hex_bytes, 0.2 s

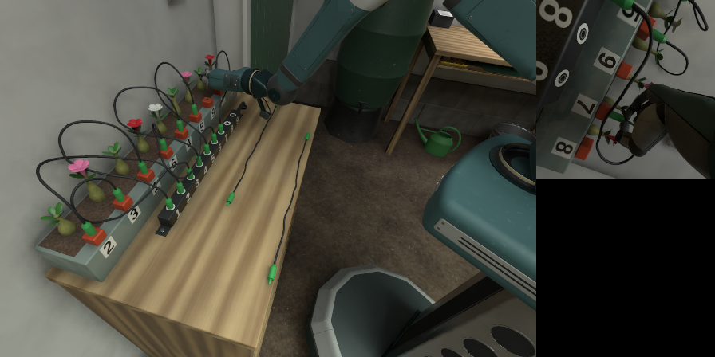R -128 363 747, -35 23 91, -93 -16 -32, 0, tips 17 37 105, 19 56 107, 6 44 69. Base. Camera 1335, 4 72 69, 100 -6 0

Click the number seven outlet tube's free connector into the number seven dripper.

7E58067B77F58067FCE937FD7E88067F8818801800800800800800800
